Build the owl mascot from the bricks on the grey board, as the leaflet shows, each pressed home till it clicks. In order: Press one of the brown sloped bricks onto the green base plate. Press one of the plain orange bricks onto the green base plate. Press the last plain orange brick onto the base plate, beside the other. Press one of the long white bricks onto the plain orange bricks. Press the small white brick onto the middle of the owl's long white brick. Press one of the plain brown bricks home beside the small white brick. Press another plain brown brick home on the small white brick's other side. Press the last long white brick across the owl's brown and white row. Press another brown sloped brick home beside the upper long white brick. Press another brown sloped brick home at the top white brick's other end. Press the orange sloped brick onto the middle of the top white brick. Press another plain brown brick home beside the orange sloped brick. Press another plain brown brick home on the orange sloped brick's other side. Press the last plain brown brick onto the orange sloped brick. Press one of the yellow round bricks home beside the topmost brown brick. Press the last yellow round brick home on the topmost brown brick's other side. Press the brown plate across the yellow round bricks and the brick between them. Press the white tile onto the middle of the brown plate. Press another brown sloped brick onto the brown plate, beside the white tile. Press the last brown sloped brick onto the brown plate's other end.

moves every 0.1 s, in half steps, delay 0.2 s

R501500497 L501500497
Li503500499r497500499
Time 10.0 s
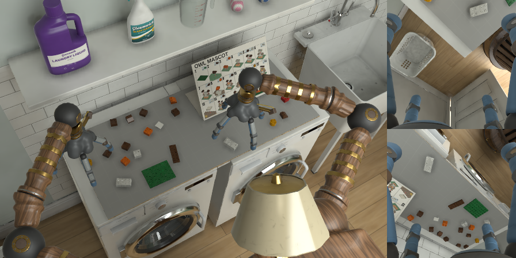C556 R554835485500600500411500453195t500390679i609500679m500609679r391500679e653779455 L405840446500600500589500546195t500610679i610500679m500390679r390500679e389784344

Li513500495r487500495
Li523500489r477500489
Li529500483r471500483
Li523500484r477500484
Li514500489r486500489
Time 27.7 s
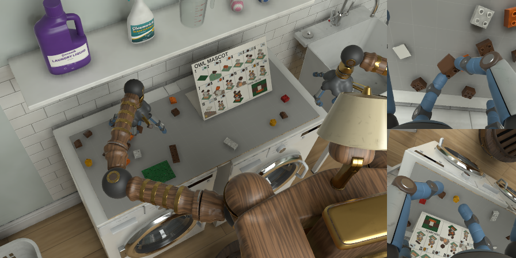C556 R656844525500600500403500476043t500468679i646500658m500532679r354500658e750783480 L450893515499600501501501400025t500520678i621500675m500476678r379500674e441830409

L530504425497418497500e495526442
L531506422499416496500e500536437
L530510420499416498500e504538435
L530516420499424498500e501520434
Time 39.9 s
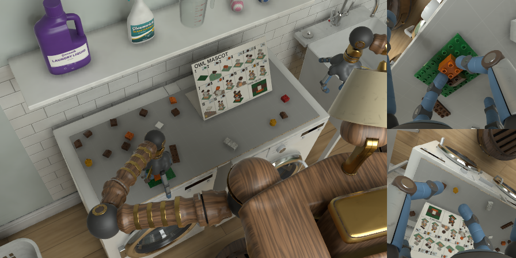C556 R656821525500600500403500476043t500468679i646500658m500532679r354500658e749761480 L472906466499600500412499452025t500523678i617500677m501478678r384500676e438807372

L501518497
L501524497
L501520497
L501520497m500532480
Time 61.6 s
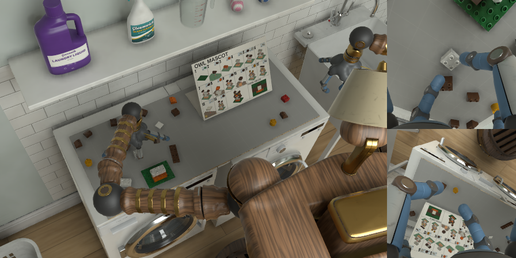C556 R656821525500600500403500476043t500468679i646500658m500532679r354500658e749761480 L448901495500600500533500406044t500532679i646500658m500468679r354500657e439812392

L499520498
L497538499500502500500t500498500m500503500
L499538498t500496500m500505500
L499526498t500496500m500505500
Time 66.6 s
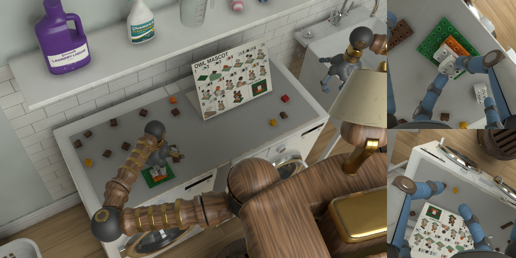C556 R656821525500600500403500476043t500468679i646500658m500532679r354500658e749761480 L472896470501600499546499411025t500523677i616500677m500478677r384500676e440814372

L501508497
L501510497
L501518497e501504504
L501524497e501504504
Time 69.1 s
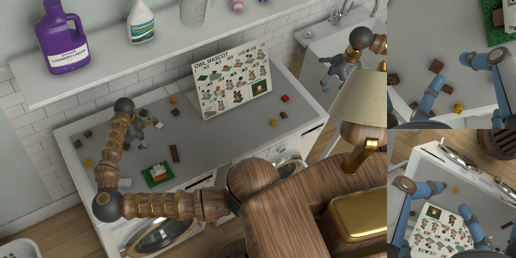C556 R656821525500600500403500476043t500468679i646500658m500532679r354500658e749760480 L442891499506600507585498448043t500531679i644500659m500469679r355500658e440815392

L484544514506486504500
L496526501
hold
Lr500500499
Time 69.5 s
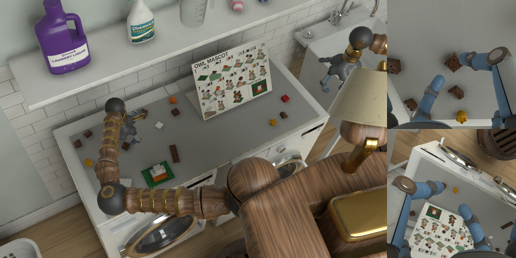C556 R656821525500600500403500476043t500468679i646500658m500532679r354500658e750761480 L435900506505599511592499462043t500531679i645500657m500469679r354500658e442820395

hold
L500504500r499500499
L499520498500504500500
L499538498500508500500t500497500m500502500
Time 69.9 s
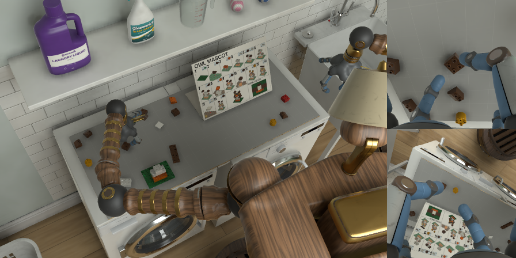C556 R656821525500600500403500476043t500468679i646500658m500532679r354500658e749761480 L435901506504599511592500462043t500531679i646500657m500469679r355500658e442820395

L499538498500508500500t500495500m500504500
L499526498
L501514497t500495500m500504500
Lt500495500m500504500
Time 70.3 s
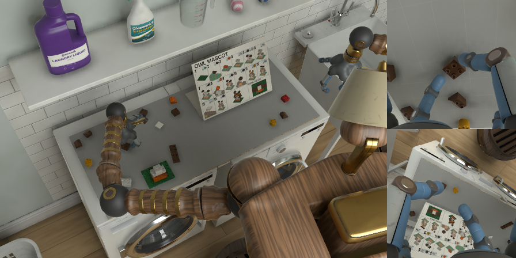C556 R656821525500600500403500476043t500468679i646500658m500532679r354500658e749761480 L435908506505599511590500457037t500528679i646500657m500471679r354500657e443823396

L499502498t500495500m500504500
Lt500495500m500505500
Lt500496498i500500501m500505498r501500501
Lt500488493i497500503m500518490r506500505
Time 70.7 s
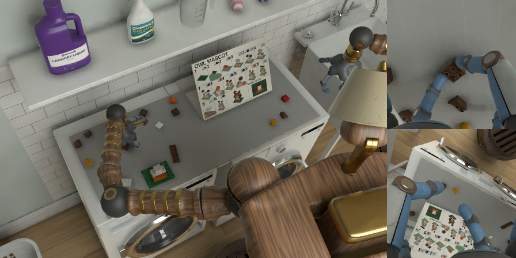C556 R656821525500600500403500476043t500468679i646500658m500532679r354500658e749761480 L435909506505599511590500457029t500523679i646500657m500475679r354500657e444824396

Lt500479487i493500506m500529481r507500506
L502496499t500477486i493500506m500532479r508500506
L501472497t500477486i492500506m500532479r508500506
L503444495i492500506r508500506e488468496
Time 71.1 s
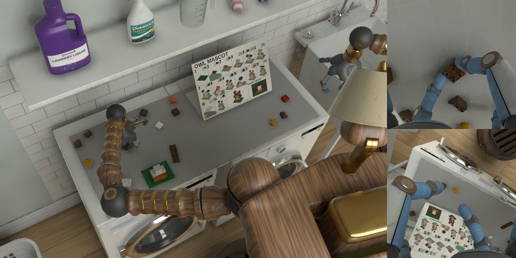C556 R656821525500600500403500476043t500468679i646500658m500532679r354500658e749761480 L435909506505599511590500457025t500521678i642500661m500477678r359500662e444824396

L515420482500510500500i492500506r508500505e483454480
L530410463500522500500i492500505r508500505e482454464
L549426437499534498500i492500505r508500505e485466444
L565450417499542498500i492500505r508500505e491476429
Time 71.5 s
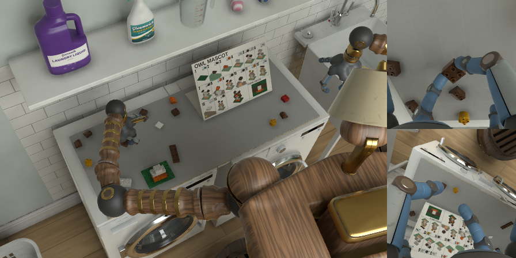C556 R656821525500600500403500476043t500468679i646500658m500532679r354500658e749761480 L437895504505599511588501453025t500521678i633500668m500477678r369500669e440816391

L574472408499546498500i492500505m501532480r509500505e497486421
L577486402497546499500i491500505r509500504e501488426
L577498402497544497500e505496427
L574506408497542497500r505500502e509500432
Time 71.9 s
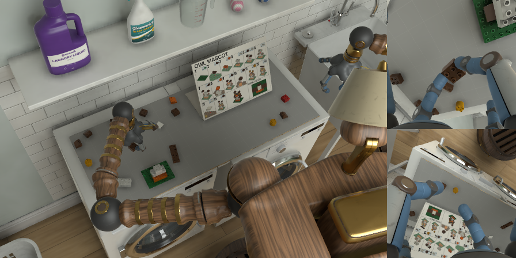C556 R656821525500600500403500476043t500468679i646500658m500532679r354500658e750761480 L450885486507599510569502428025t500521678i623500674m500477678r378500674e439812373

L561526425497532499500e512512447
L544544447497520499500i498500501m500532480e511520465
L523548473e509524484
L508540491e506518498
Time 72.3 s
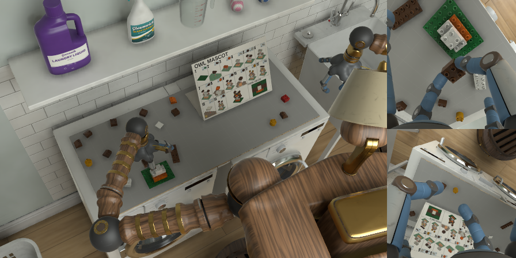C556 R656821525500600500403500476043t500468679i646500658m500532679r354500658e749761480 L465890467509599506547501412025t500521678i618500676m500477678r384500677e441814360

L501524497499500498500
hold
hold
hold
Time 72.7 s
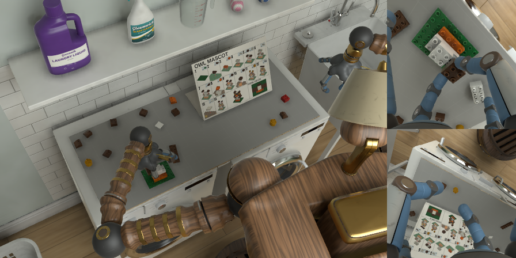C556 R656821525500600500403500476043t500468679i646500658m500532679r354500658e749761480 L466895466510599506546500411025t500521678i617500677m500477678r385500677e442817360

L506504498
L508508497497502499500
L506508498
L502506499
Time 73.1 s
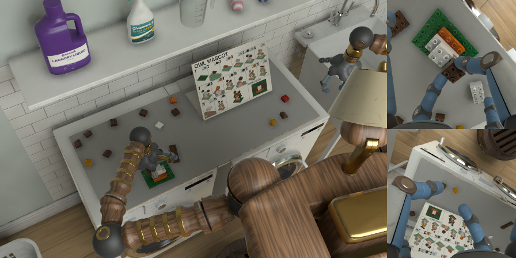C556 R656821525500600500403500476043t500468679i646500658m500532679r354500658e749761480 L467896466511599505546500411025t500521678i617500677m500477678r385500677e442817360

L502506499
L501508497
L501508497
L501510497
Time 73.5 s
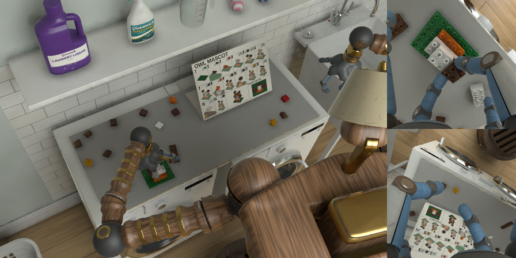C556 R656821525500600500403500476043t500468679i646500658m500532679r354500658e749761480 L467897466511599504545499411025t500521678i617500677m500477678r385500677e442818361

L501514497
L501518497
hold
hold
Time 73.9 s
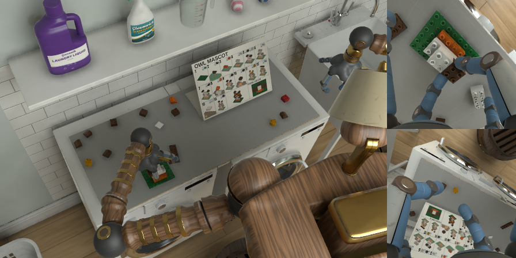C556 R656821525500600500403500476043t500468679i646500658m500532679r354500658e749761480 L467898466511599505545499411025t500521678i617500677m500477678r385500677e443819361

hold
L499506498t500489494m499517492
L499502498t500499500m500501500
L501500497t500501500m500499500
L501500497t500501500m500498500
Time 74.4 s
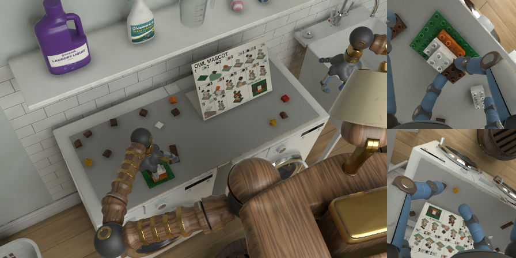C556 R656821525500600500403500476043t500468679i646500658m500532679r354500658e749761480 L467898466511599504545499411026t500522678i617500677m500476678r385500677e443819361

L501498497t500502499m500499499
L499490498t500503499i502500499m500498499r498500499
L498470501500498500500t500508500i513500493m500494500r487500493
L495454510499494503500i520500488r483500491e488470515
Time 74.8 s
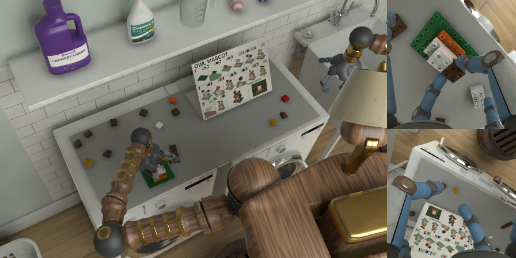C556 R656821525500600500403500476043t500468679i646500658m500532679r354500658e749761480 L467897466511599504545499411031t500524678i617500677m500474678r384500677e443818361

L482458548497484505500i520500487m500496501r478500487e482472554
L465474590497474505500i514500490r483500489e482484592
L455496610497470505500i511500491r488500491e488496609
L455510610497472505500r493500494e496502607
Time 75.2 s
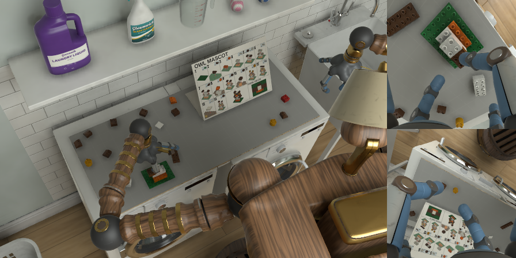C556 R656821525500600500403500476043t500468679i646500658m500532679r354500658e749761480 L463889477508600504555499417044t500531678i638500664m500468678r362500664e440813371

L459512598499476504500i505500496r495500496e501500597
L464508582501478504500e504498581
L473506558501482504500i501500499
L483504537501488502500
